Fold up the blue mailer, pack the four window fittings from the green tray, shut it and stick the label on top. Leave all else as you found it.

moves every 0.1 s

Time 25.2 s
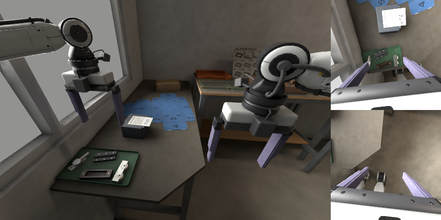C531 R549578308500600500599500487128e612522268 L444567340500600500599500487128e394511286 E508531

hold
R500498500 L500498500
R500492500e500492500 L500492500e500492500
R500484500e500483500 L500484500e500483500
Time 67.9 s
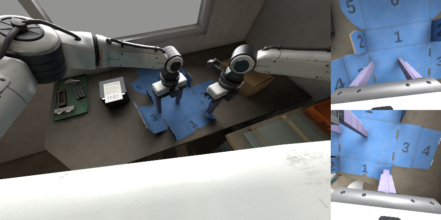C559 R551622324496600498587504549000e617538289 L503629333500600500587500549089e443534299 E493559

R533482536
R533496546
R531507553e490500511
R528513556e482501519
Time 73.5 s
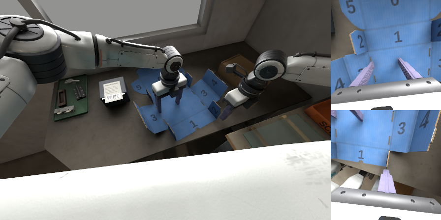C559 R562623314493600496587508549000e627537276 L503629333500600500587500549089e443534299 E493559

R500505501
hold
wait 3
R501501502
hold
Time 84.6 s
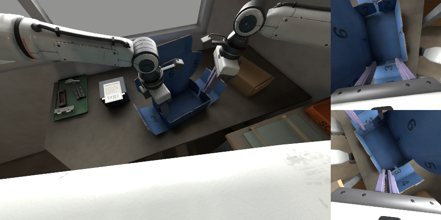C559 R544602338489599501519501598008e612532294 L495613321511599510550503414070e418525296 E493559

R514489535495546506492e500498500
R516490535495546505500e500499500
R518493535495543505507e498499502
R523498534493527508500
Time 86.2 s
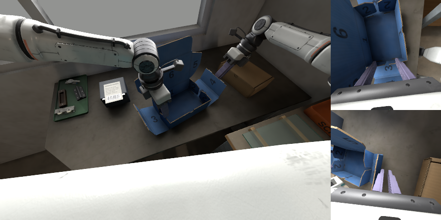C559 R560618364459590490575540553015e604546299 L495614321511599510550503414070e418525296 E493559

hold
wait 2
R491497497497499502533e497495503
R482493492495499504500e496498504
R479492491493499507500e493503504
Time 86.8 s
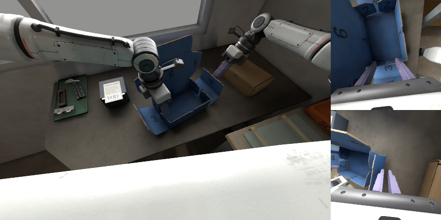C559 R555615362455588485572546552015e603544300 L495613321511599510550503414070e418525296 E493559

R478494489492498510500e492506503
R475496486493498509500e496505502
R474498485495499506500
R484500491497500503500
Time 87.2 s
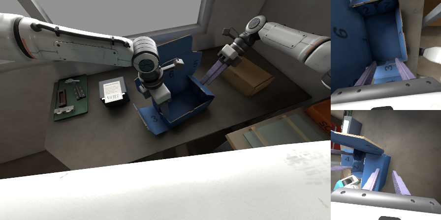C559 R545613356446581476566558548048e601546301 L495613321511599509550503414070e418525296 E493559

R495501498
hold
hold
R491502489507489503500
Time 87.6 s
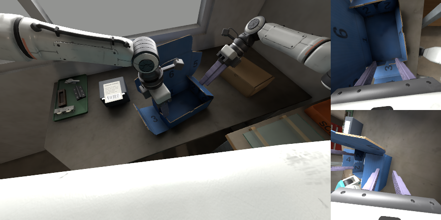C559 R544613355445580476564558550048e601546301 L495613321511599509550503414070e418525296 E493559

R484503479515478506504
R484504480518474505500
R486504489518476503512
R490508495516485495500
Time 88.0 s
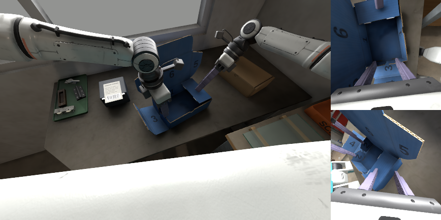C559 R538613349449583480538543582060e606547297 L495613321511599509550503413070e418525296 E493559

R495511498516494488510
R499510501524490484500
R502509504531481482510e510485494
R504507506534478481500
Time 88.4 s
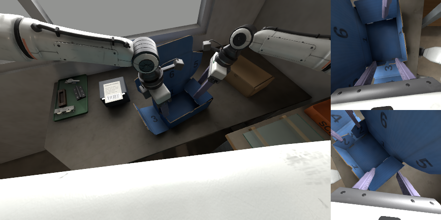C559 R537617349473596508525499597080e611543294 L495613321511599509550503413070e418525296 E493559

R505502508535479482500
R505498509533480488500
R504495508528480494500
R502497505520481495500
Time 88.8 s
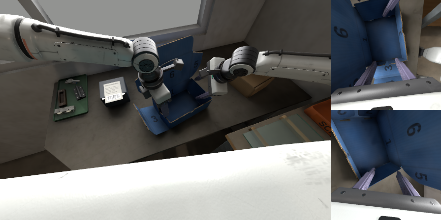C559 R537615350478587544493454588080e617541288 L495613321512599509550502414070e418525296 E493559

R502501503512482493500
R503505504507487491500
R505508505506491490500
R506511506505493489500
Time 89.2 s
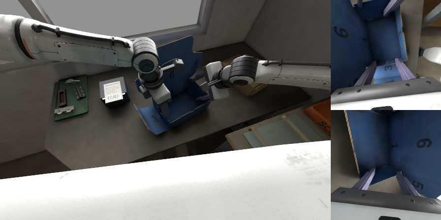C559 R536616350478584549471446579080e618542287 L495613321512599509550502414070e418525296 E493559

R507511506504495490500
R508509506503497492500
R507511504
R507514503500500496500
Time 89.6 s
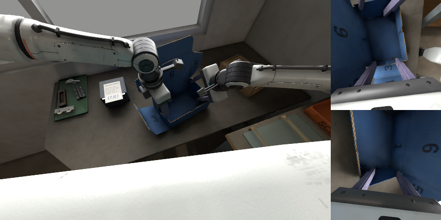C559 R536617350481583552464445575080e617543289 L495613321512599509550502414071e418525296 E493559

R508517502
R508520502
R510521500
R510521499
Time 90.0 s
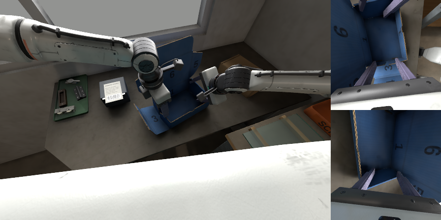C559 R536619350480581555463442572081e617544289 L495613322512599509550502414070e418525296 E493559

hold
hold
R510512503494502497500
R510505506e498493504
R510504507e498493504
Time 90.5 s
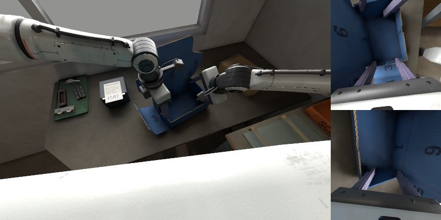C559 R536618350480582553462443573080e617543289 L495613321512599509550502414070e418525296 E493559

R510506506
R510512504
R510518503
R511522502
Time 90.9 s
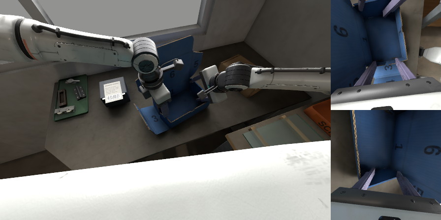C559 R536618351480582554462443573081e617543289 L495613322512599510550502414071e418525296 E493559

R512526500
hold
R513525499
hold
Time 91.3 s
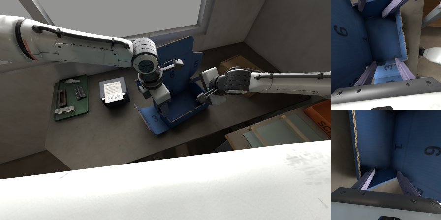C559 R536619351479580557463440571082e618545288 L495613322512599510550502414071e418525296 E493559

hold
R513514502
R512505504
R512504504
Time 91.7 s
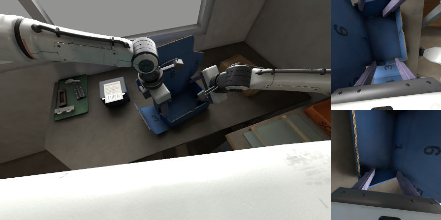C559 R536618351480582553462443573080e617543288 L495613321512599509550502414071e418525296 E493559

hold
R510512504
R511518503
R512525501
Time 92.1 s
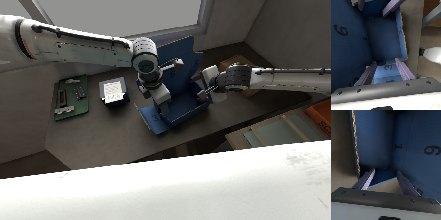C559 R536619351480581554462442572082e617544289 L495613322512599510550502414071e418525296 E493559

R513532499
R514532498
R515532498492503496507
R515531497
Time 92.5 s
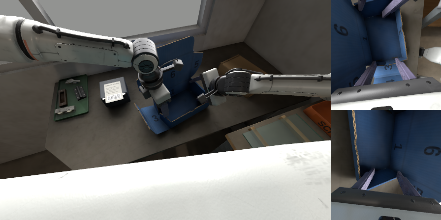C559 R536619352478578558464438570083e618546288 L495613322512599510550502414071e418525296 E493559

hold
hold
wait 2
R515517500
R514505502
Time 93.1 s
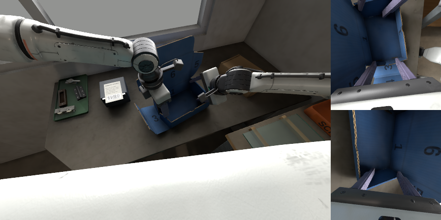C559 R536619351479581555463441572082e618545287 L495613322512599510550502414071e418525296 E493559

R514503503
R510506504
R510511504e497499503
R511518503
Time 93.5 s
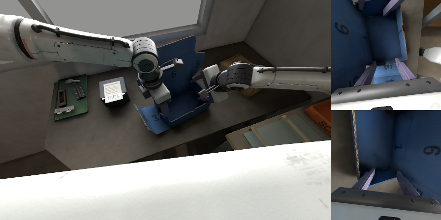C559 R537618351480582554463443573081e618543288 L495613322512599510550502414071e418525296 E493559

R512528501
R513536498
R514536497
hold
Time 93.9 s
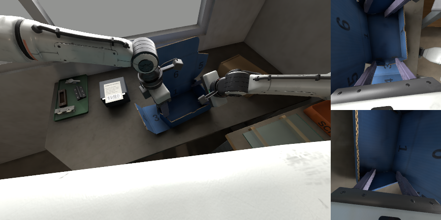C559 R538623351482583553462444574078e618545288 L495613322512599509550502414071e418525296 E493559

R506519503
hold
R506516501
R505504501
